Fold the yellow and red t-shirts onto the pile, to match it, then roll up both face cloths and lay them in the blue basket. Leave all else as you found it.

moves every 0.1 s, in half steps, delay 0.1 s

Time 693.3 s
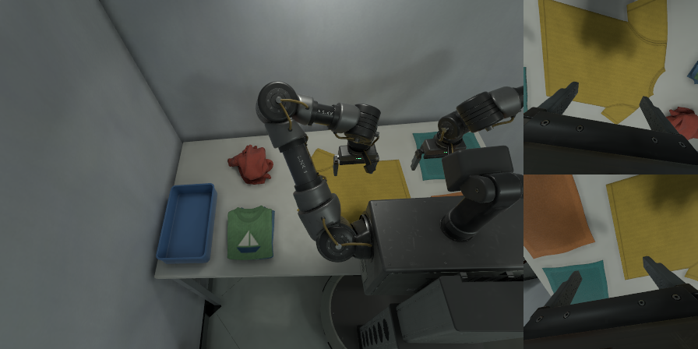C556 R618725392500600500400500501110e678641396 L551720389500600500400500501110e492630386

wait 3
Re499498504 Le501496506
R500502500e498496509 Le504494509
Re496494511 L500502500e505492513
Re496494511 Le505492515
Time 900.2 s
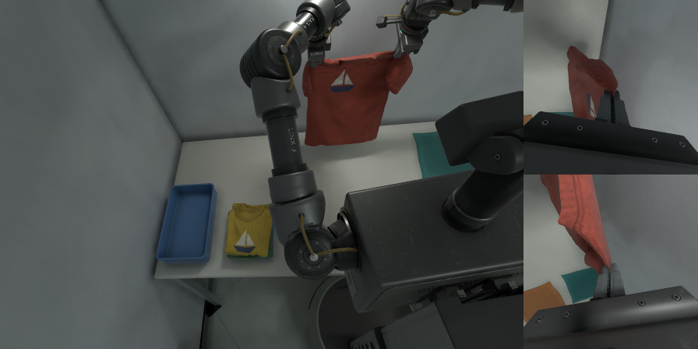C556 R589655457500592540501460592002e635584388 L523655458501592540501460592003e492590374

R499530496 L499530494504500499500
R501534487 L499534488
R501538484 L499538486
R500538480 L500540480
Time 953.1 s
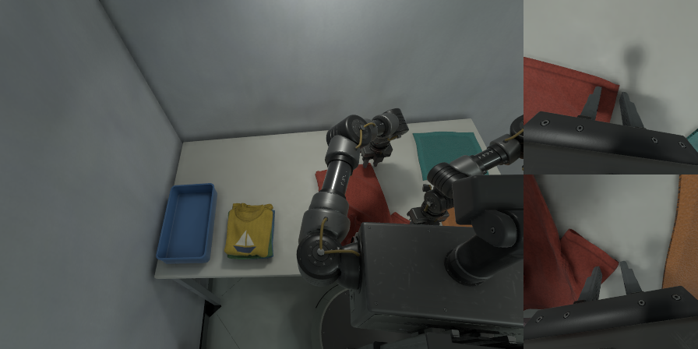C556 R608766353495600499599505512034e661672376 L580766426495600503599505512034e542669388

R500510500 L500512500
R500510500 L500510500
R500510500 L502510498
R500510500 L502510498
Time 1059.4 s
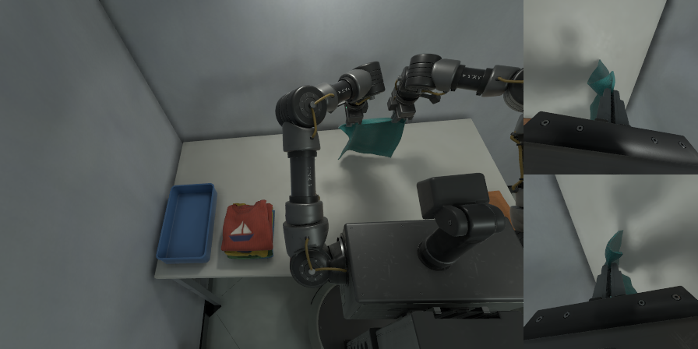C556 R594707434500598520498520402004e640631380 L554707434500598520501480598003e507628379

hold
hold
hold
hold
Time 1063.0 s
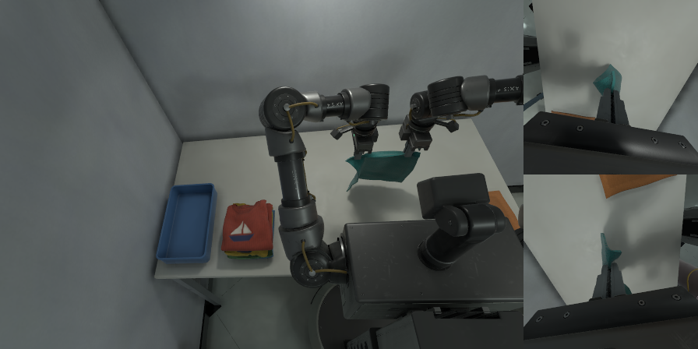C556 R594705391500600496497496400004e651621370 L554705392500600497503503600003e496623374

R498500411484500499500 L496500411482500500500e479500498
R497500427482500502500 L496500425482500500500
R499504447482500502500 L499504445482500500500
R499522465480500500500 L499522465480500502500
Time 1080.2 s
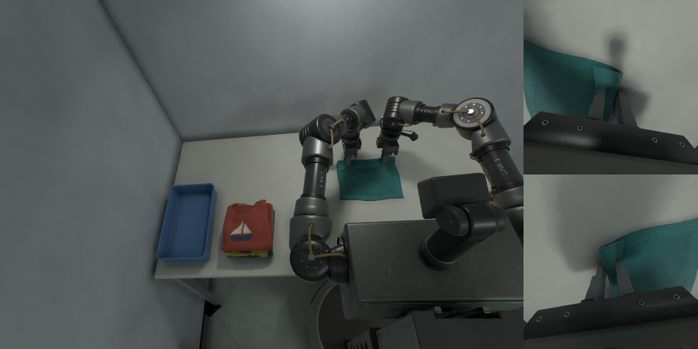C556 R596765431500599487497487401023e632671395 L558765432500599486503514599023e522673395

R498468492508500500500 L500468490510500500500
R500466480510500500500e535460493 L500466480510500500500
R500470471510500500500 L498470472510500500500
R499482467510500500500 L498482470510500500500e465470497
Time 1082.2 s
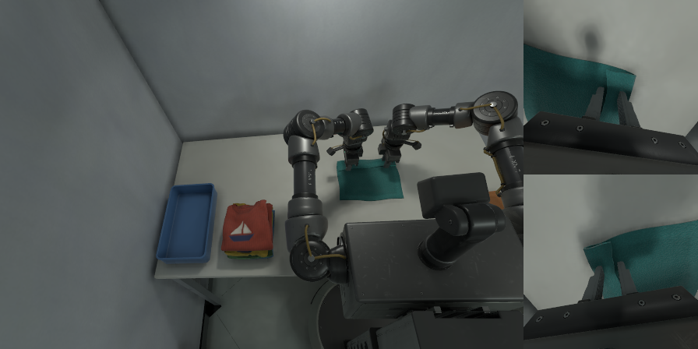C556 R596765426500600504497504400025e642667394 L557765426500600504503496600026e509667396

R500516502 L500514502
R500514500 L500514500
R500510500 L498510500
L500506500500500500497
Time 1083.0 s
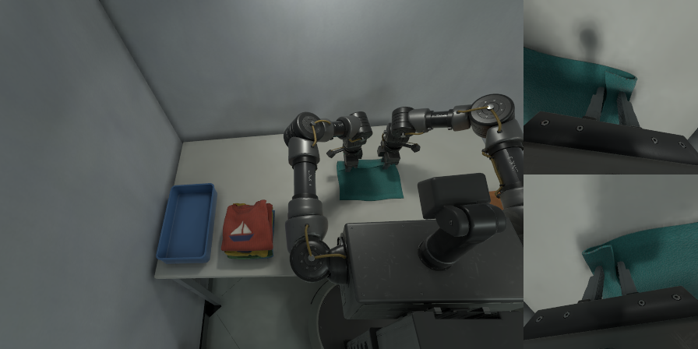C556 R596768427500600505497505400025e642669395 L557768427500600505503495600025e510670396

hold
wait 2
R500502502500500502497 L498502502500500500497
R499502504 L499504506
R499502506
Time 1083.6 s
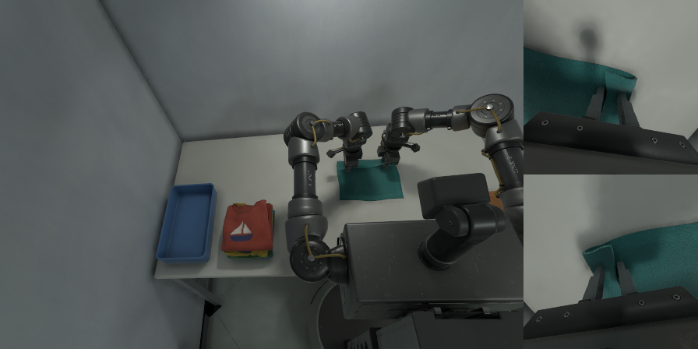C556 R596768427501600505497505400025e642669395 L557768427500600505503495600025e510670396

R499502506500498500497 L501502506502500500497
R502502508502498500500 L501502506504500499500
R502502508504500499497 L502502508504500499497
R502502508506502501500 L502502508504500501500
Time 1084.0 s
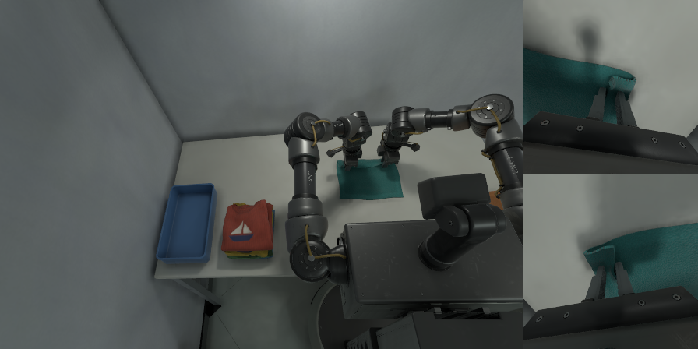C556 R596768428500600506498506400019e642670395 L557768428500600507503493600019e510670396

R499502506506500501497 L500502508504500501497
R499502506506500501500 L501502506506500501500
R501502504506500499497 L501502504506500499497
R500502502 L500502502506500499500
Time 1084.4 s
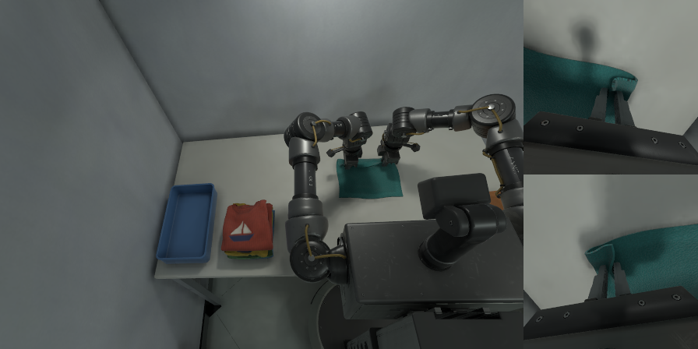C556 R596768429500599510498510401013e642670395 L557768429500599510503490599014e510670396

R500500500502500500497 L500502500502500500497
hold
R500502500500500500497 L500502500500500500497
R500498502496500501500 L500498500498500500500
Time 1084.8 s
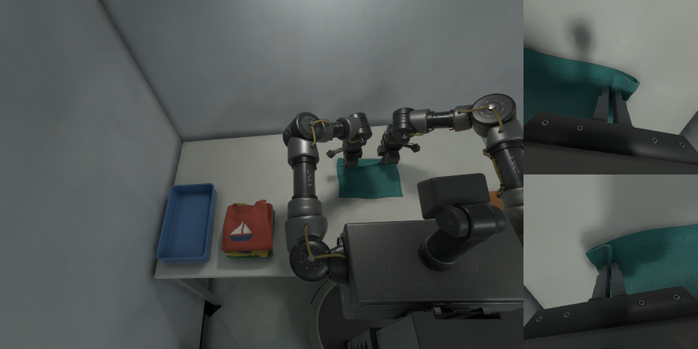C556 R596768429500599512497512401005e643669395 L557768429500599512503488599009e509670396

R500492502494500501500 L500496500494500499500
R499486504492500500500 L501488504492500500500
R499482504492500500500 L501482506490500500497
R499480506492500500507 L500480510490500500500
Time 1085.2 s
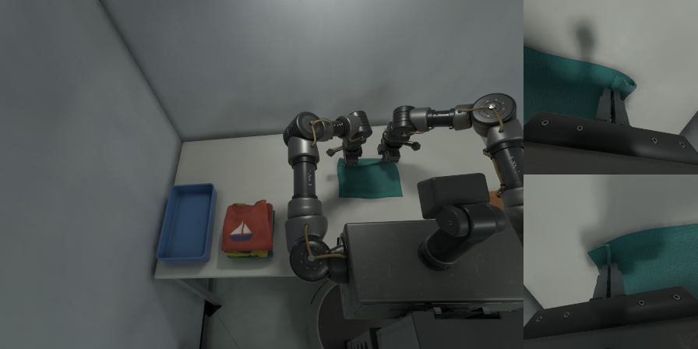C556 R596767430500600509497509400003e642669394 L557767430500600509502491600004e509669396

R502480510490500500500 L501480512490500500500
R501480514490500500500 L501480516490500500500
R501480514490500500500 L501480516492500502500
R500486510 L501486512494500501507
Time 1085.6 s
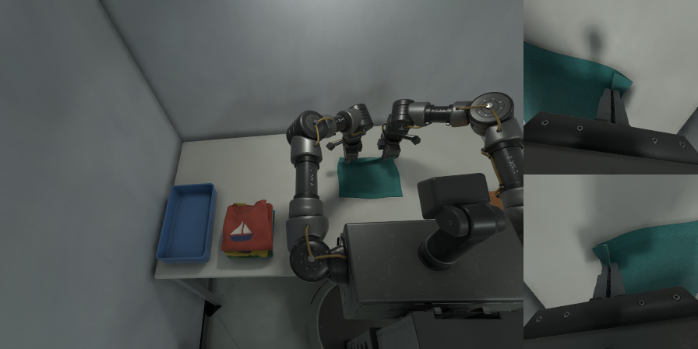C556 R596763431500600503498503400003e640667394 L557763432500600503502497600003e512668396

hold
hold
hold
hold
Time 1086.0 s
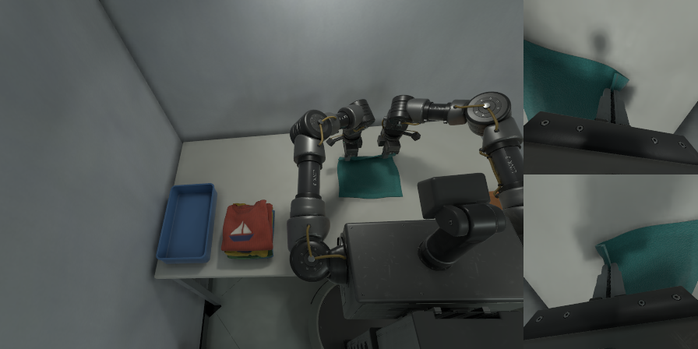C556 R596761433500600500498500400003e638666394 L558761434500600500502500600003e515668395

hold
R500496520 L501496522500502500500
R501492543e471502500 L501494545
R502502557506502499500e463504500 L502500559506502499500
R501516555512502499500e474512501 L502514557512500499500
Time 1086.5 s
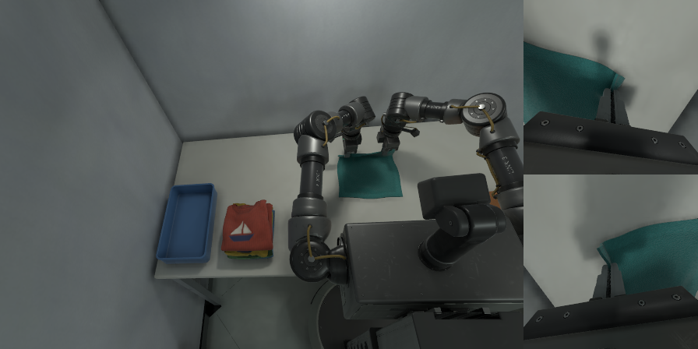C556 R596760438499600500497500400003e635667394 L558760439500600500503500600003e518668395

R502526547516500499500e484522503 L500526547516500499500
R502530538516500499500 L500530539516500499500
R501528526518500500500 L499528527518500500500
R499518516518500500500 L499518516518500500500
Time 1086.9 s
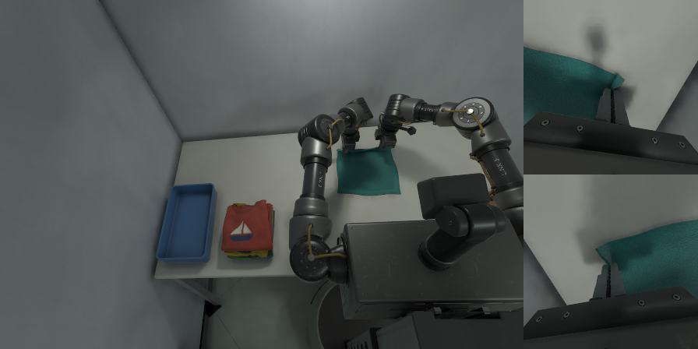C556 R596765447500600510497510401003e631670395 L558765448501600510503490599003e521673395

R499508506 L501510506514500499500
R500502500506500499500
R500502500502500500500
hold
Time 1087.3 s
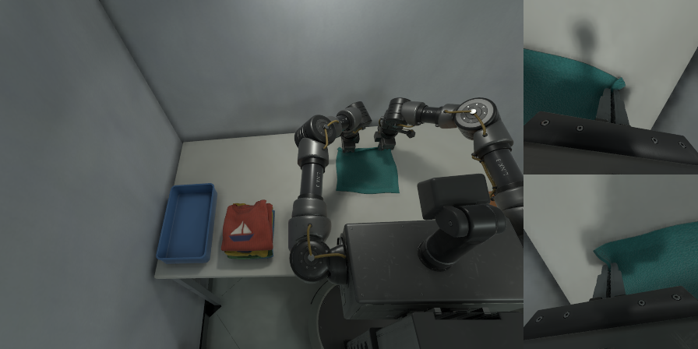C556 R596767448501598517497517402003e633672395 L558767449501598518503482598003e518674396

hold
hold
R502498500513500501500 L500500500512500498500e478488501
R504496499526498505500 L502500500523500495500
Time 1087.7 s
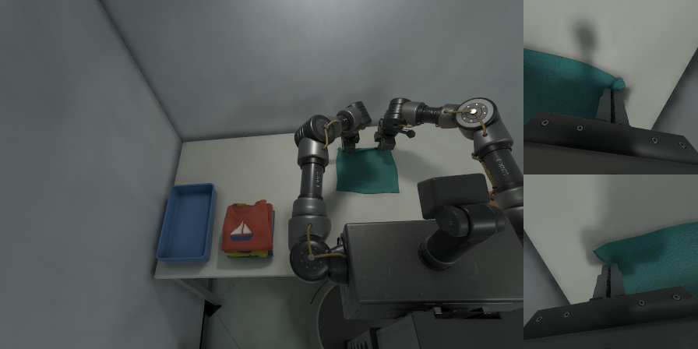C556 R596767448500598518497518402003e634672395 L558767450501598518503482598003e518674396

R504494499534498505500 L502498500531502493500
R502494498534498505500 L504496499533502493500
R500494498534498505500 L502494500533502493500
R499494496533498503500 L500494500533502493500
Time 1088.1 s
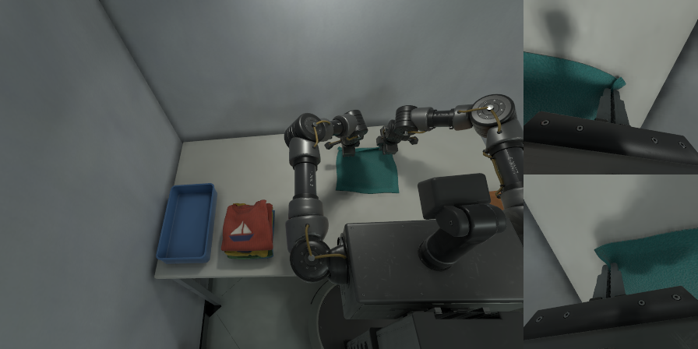C556 R597766448497592539497539408003e643670395 L558766449505592538503462592003e510671396

R501494494533498503500 L500494500534502495500
R501494494533498501500 L500496498534502495500e484498499
R501496494533498501500e525528501 L499496496532502495500
R501498494531498502500 L499498496530502498500e486516501
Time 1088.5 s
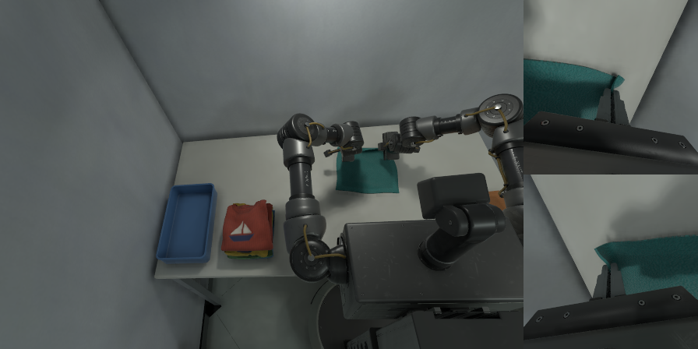C556 R597765447495581558498558419003e648670394 L558765449509581558502442581003e505671396

R500500492531498502500 L501500494530502498500e482534504
R498498492529498500500 L501500494530500498500
R498500490518498500500 L499498494520500498500
R500500490508500500500 L499500494
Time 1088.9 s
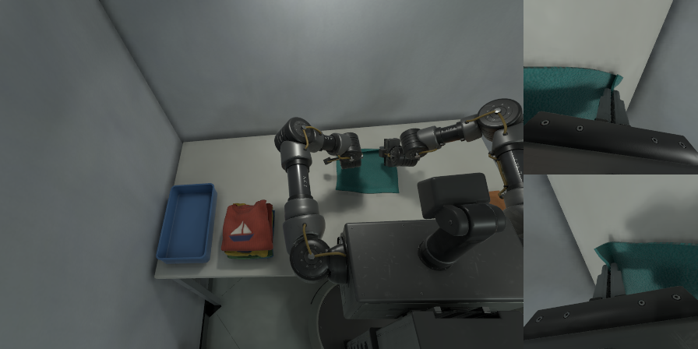C556 R597765445493568573498573432003e651675394 L558765448510568573502427568003e502675397

R503500493
R501502496
L500500500
hold
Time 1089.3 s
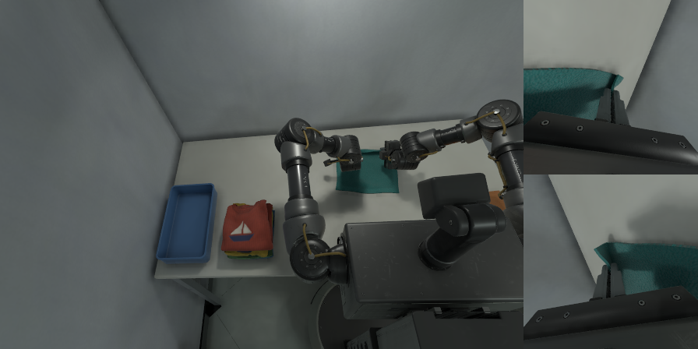C556 R597765444493567574498574433003e650676395 L558765447511567573502426567003e502676397

hold
R500500498494500499510 L502498498496500501510
R499500496490500500509 L501498496490500500509
R499500494486500501500 L501498494486500501500
R499500494484502499500 L499500496484500501500
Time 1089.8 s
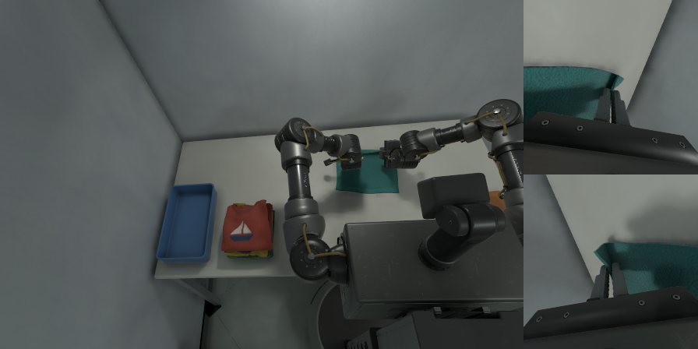C556 R597765444493569572498572430012e651675395 L559765447511569571502428569011e502676397

R499502496477502499500 L499502496478498503500
R499504496471502498500 L499504496470498504500
R502506498465502497500 L499504496466498505500
R502506498465502497500e485482499 L502506498464498504500
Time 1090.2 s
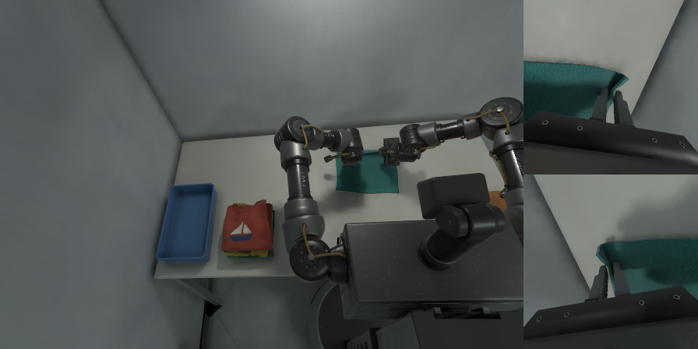C556 R597766443494579561498561421012e651673394 L558766446509579560502439579012e502674397

R500504498463502498500 L502506498464498504500
R499504496465502497500 L500506498464498505500
R500504498465502497500 L500504498464498505500
R502506498465502497500 L500504498464498505500
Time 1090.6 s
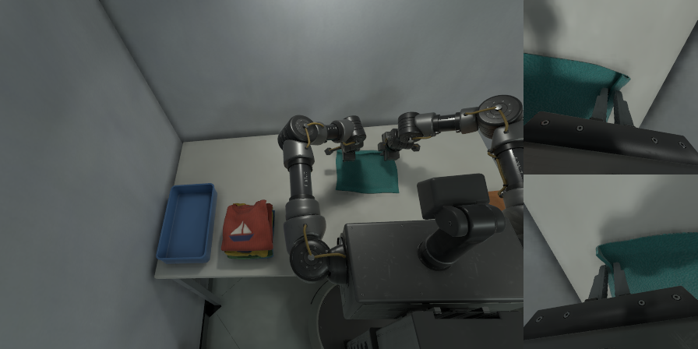C556 R597767443497592540498540408012e647671394 L558767446506592540503460592012e505673397

R500504498467500499500 L500504498468498505500
R500504498473500498500 L500504500474500503500
R504502499484500499500 L498502500484500501500
R510500500 L494500501
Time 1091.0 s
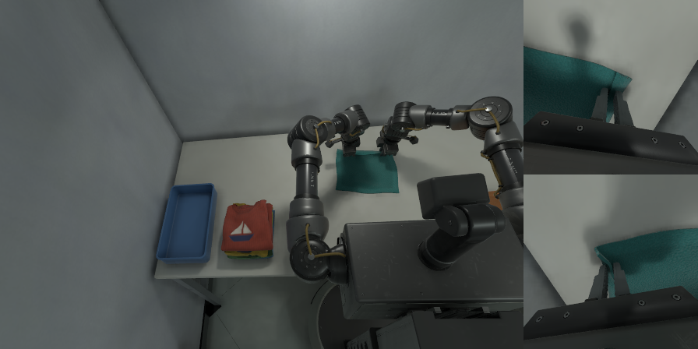C556 R597768442498598519498518402012e641672395 L559768446503598519503481598012e513675397

R518500498 L490500502
R524500497 L488500502
R528500496 L486500501
R528500498 L486500501
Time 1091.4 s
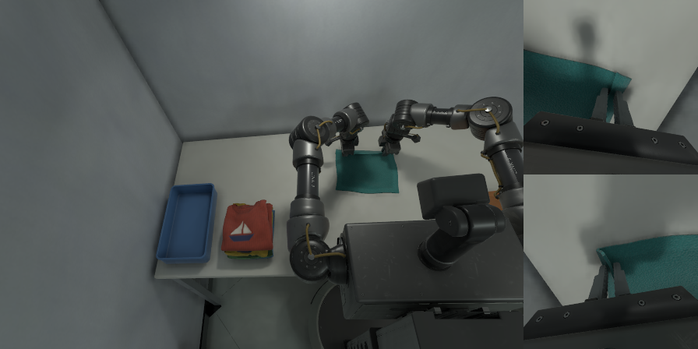C556 R600768442498599516497516401012e643673395 L557768446503599516503484599012e513675397

R522500497 L488500501
R516498499500500500504 L492498502500500500504
R508494498498500498500 L496494499496500501500
R504488497494500499508 L498488498494500501508
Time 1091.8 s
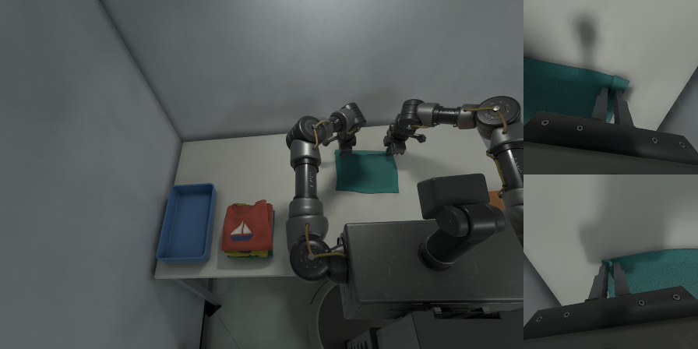C556 R604768442498599516497516401012e647672394 L555768446503599516503484599012e511675397

R500480498492500500500 L502480498492500502500
R500474498492502500507 L500476498492500502507
R492474500489500498500 L504474499490500502500
R483476506487500499507 L507476503486500503507
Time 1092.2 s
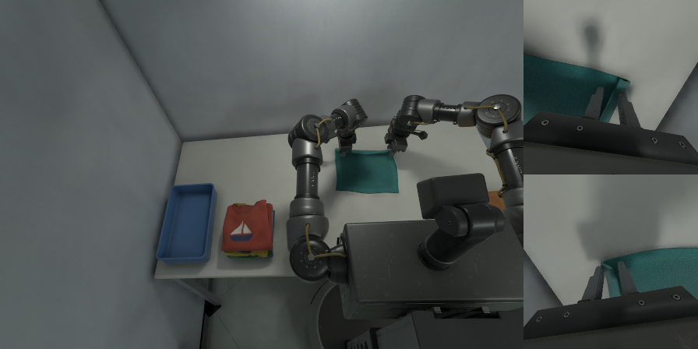C556 R605764441499599511497511401027e646670394 L555764446502599511503489599027e513673396

R472476514485500497500 L514476509484500503500
R467476517485500499500 L515476513486498503500
R474484512 L515482511492500500500
R489492504
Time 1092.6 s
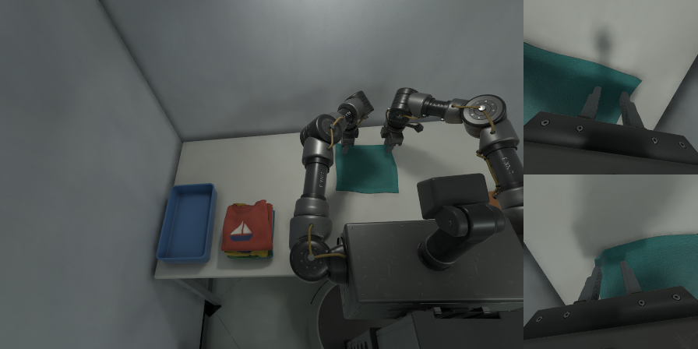C556 R600759443500600502497502400034e635669395 L557759447500600502503498600034e524673395

L502498500500500500500
hold
hold
B504500500
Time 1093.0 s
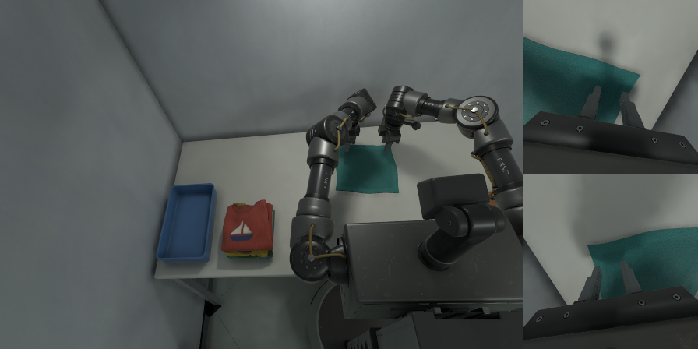C556 R599758444500600501497501400034e632669395 L558758448500600500503500600034e527674394

B514500500
B524500500
L499506506 B525500500
B515500500
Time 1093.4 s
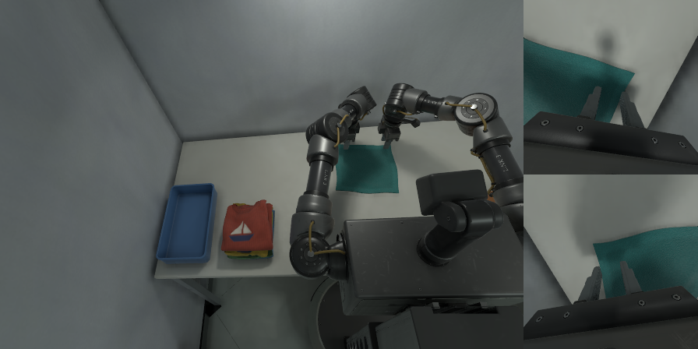C556 R599758448500600501497501400034e633669399 L558758452500600501503499600034e527673399

hold
hold
R501488484502500500500
hold
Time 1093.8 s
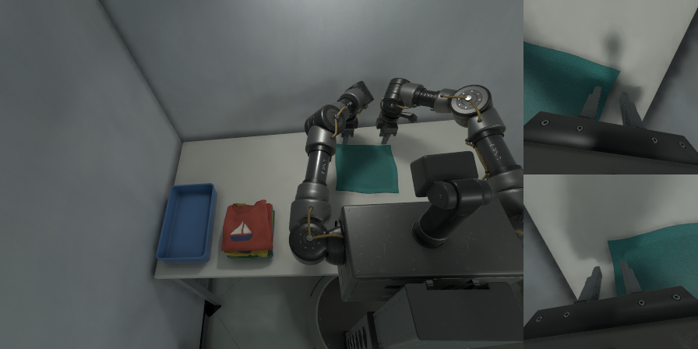C556 R599759454500600500497500400034e633669403 L558759458500600500503500600034e527673403

hold
hold
hold
R499496496
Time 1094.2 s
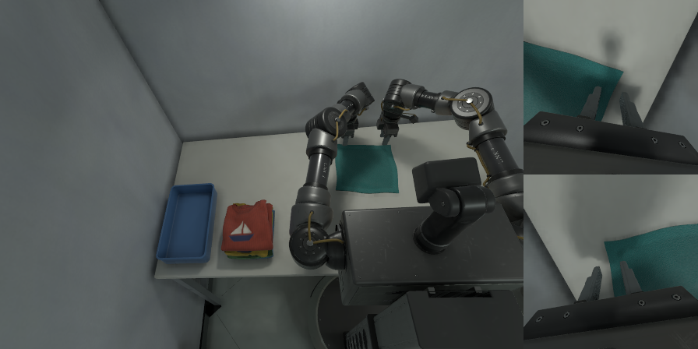C556 R599759453500600500497500400034e632669403 L558759457500600500503500600034e527674403

hold
hold
R500520498496504501497 L504520501496504501497
R498536492494508499500 L508538500492508502500
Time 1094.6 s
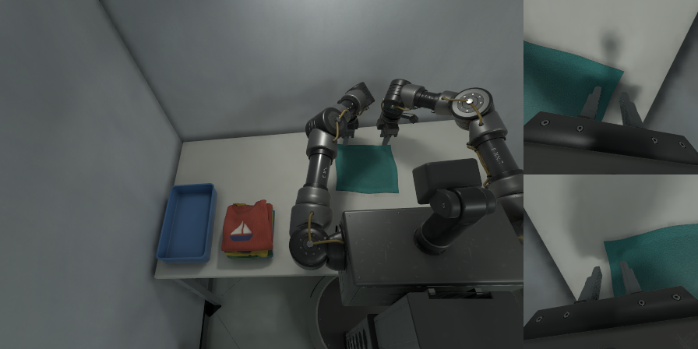C556 R599758453500600501497501400034e632669403 L558758456500600501503499600034e527674403

R498542490492512500500 L510544498492512502500
R498538492492512500497 L508538498494512501497
R497532495 L502530498
R497528496 L500526498498502498500
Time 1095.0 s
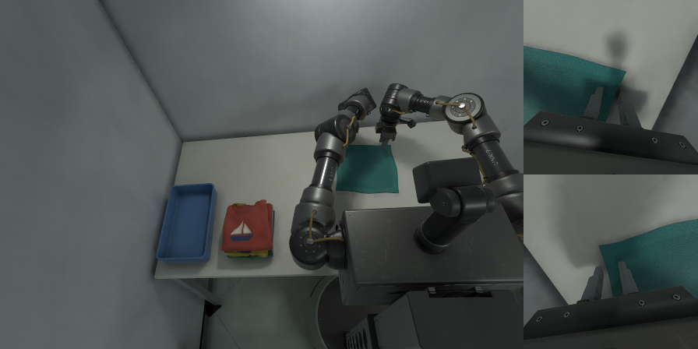C556 R599766451500600495491495401028e629676404 L559766456499600496510504599028e535681401

R500518498 L500516500
R502510500500500500497 L502510498500500500497
R500504498
R499506496498500500497 L499506496498500500497
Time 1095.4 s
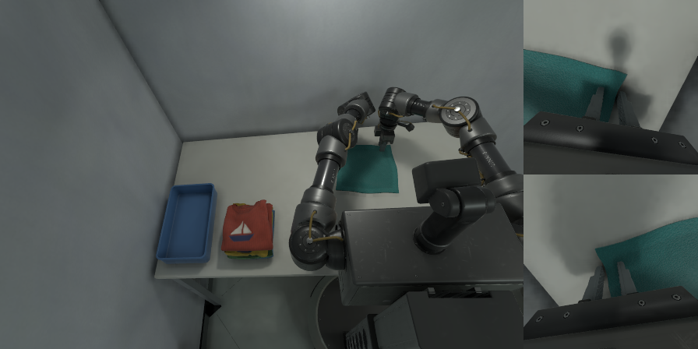C556 R598769451500600495489495401025e629678404 L559769456500600495511505599025e537684401

R499506494 L499506494
R501506494498500500497 L499506494498500500497
R500504492498500500500 L498504492498500500500
R498506492496500501497 L499506494496500501497
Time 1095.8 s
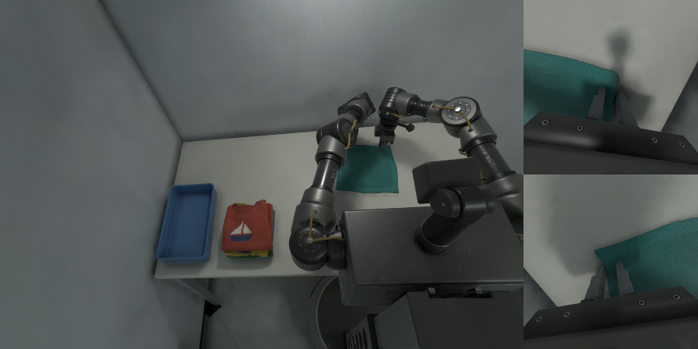C556 R598769450499600494489494401020e629678404 L559769455500600494511506599020e536684401

R499506494494500501500 L500506492494500501500
R499506494494500501497 L501506494494500501497
R501504494496500499500 L499506494494500501500
R501504496498500498497 L499504496496500501497
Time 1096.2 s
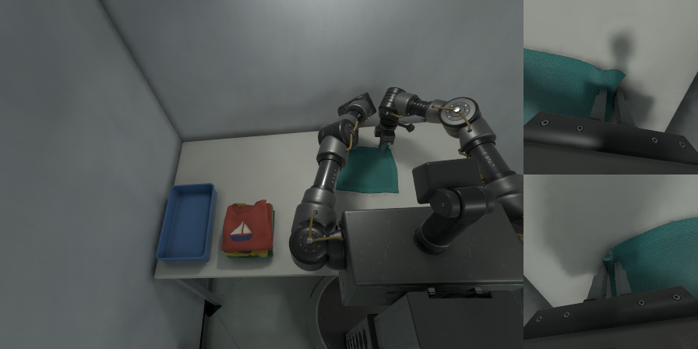C556 R598769449498600491489491401015e628679404 L559769454499600491511509599015e538685401

hold
R500506500498500500497 L500506500500500500497
hold
R500506502500498500497 L498506500500500500497
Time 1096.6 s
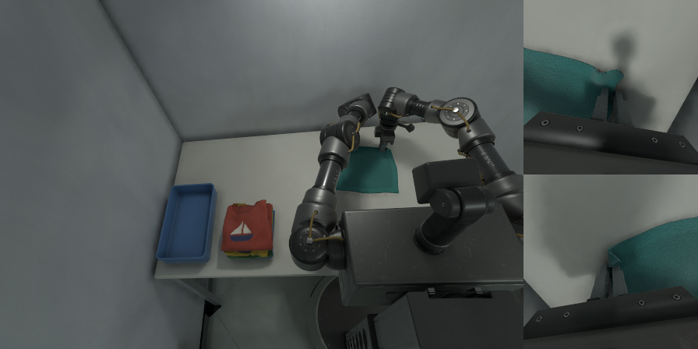C556 R598769448499599490489489401008e628679404 L559769453499599490511510599011e539685400

hold
R502506502 L498506500500500500497
hold
hold
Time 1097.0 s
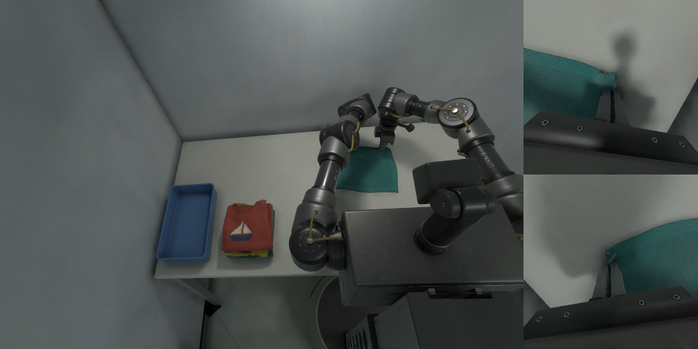C556 R598769448499599489490489401004e627679404 L559769453499599490511510599003e538685401

hold
R502500500508500498500 L498502500508498500500
R502494500518502498500 L498496500516498499507
R502488498524502497500 L498490498522500497500
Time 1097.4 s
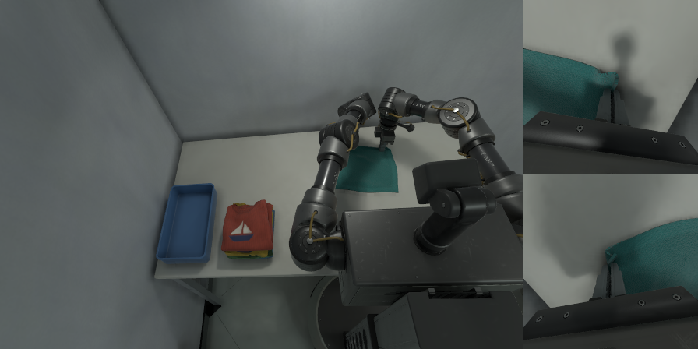C556 R598769448499600491490491401004e629678404 L559769453499600491511509599003e537684401

R501484496524500497500 L497484496524500497500
R500480492526500499500 L498478492525500495500
R500480490529500500500 L498478490527500494500
R499482486531500500500 L499480488529502494500
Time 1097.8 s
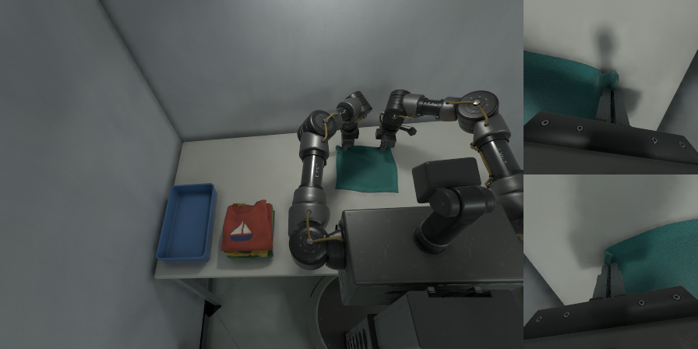C556 R598766447501600508489508401003e640674404 L559767452501600507510493599004e518677405

R499486484531498500500e536480495 L499486484531502493500
R498490482533498501500e529480494 L496490480531502491500
R498494482533498501500e522488495 L497494478533500491500
R498496480535498499500 L497496478535500493500
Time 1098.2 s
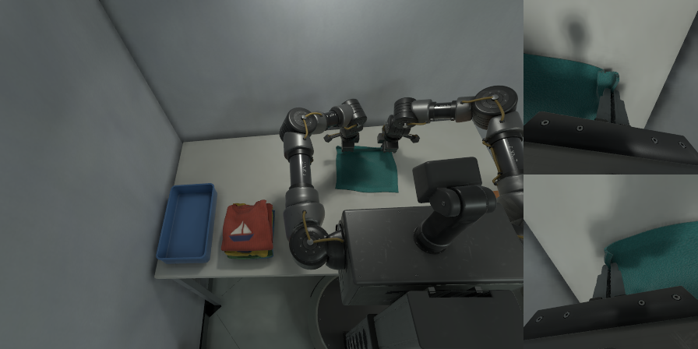C556 R598763444500596529489529405003e648670403 L558763450506596528510472595003e504674405

R498496480535498499500 L497496478535502493500
R498500480533498499500 L497500478531502493500
R498502482531498500500 L498502480529502494500
R499506484531498500500 L498506482529502494500
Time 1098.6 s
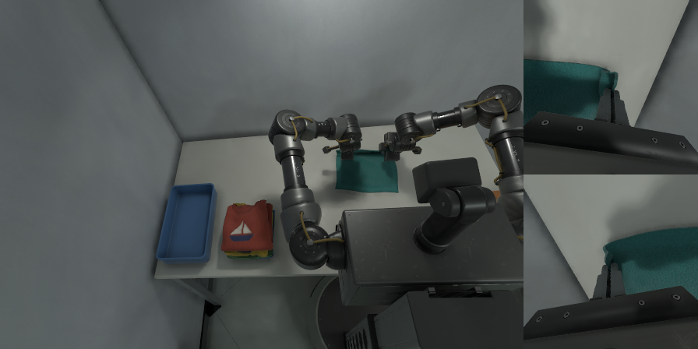C556 R597763441500588548490548413003e649670403 L558763446510588547509452587003e496675405

R499510484531498500500 L496510482531502493500
R498512482532500497500 L496512480534502495500
R498510482532500497500 L498512482532502495500e509528502
R498506488522498497500 L499508488522502497500
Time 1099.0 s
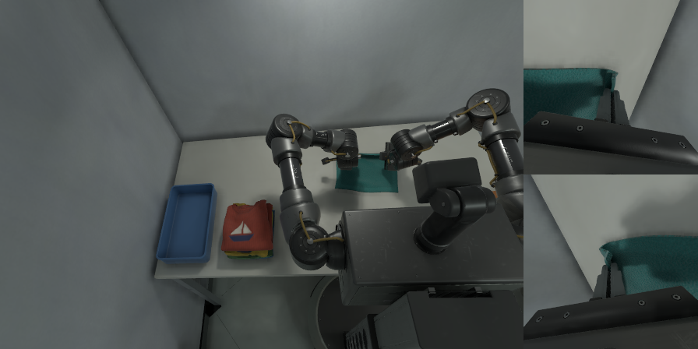C556 R597764437499574567492567426003e643673404 L557764441515574566508433574003e494680405

L499502496510500498500
hold
L500500500
hold
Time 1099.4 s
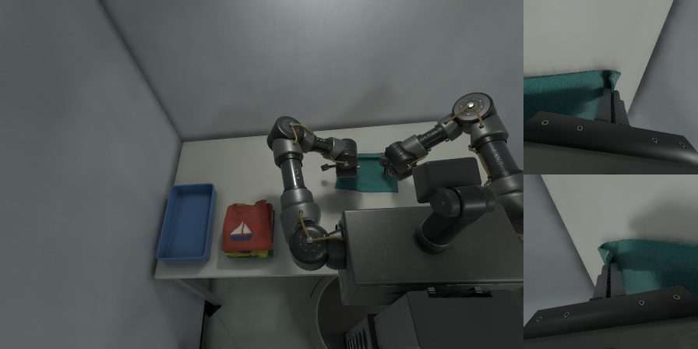C556 R597765436499567574493574433003e637676404 L557765440517567573507426567003e495682405

R497498496e488496501 L500500498
R498496490502500502500e477488499 L499498494
R497496486502500502506e473486498 L500496492500500502510
R499498488 L501496494500500502506
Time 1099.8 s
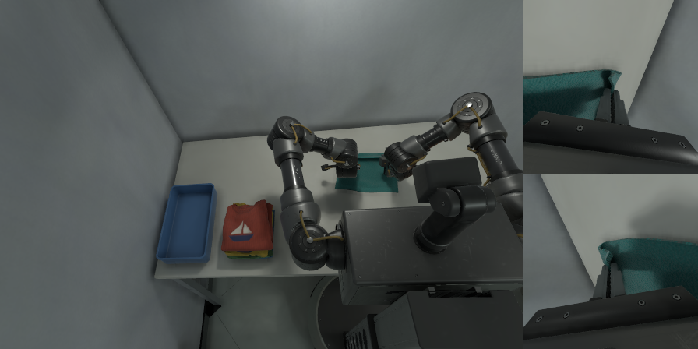C556 R596765435499567575493574433003e635675404 L557765439516567572507426567003e495682405

R498500492500500500508 L501498496500500500511
R501500496 L499500496
R500500490e479492498 L498500488500500500506
R498498480e458480495 L497498478
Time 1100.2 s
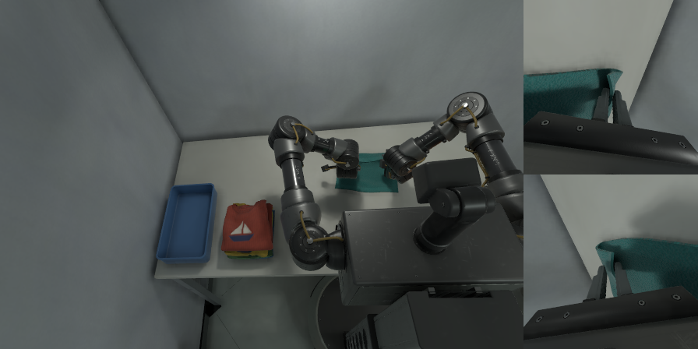C556 R596765433499566575492575434016e633674404 L557765438516567572507426567011e496682405

R496496470e443476492 L498496470
R496494470e443478490 L496494470
R499490478492502500507e484472493 L497490478492500502506
R502484491480502500500e544458497 L498484490480498504500
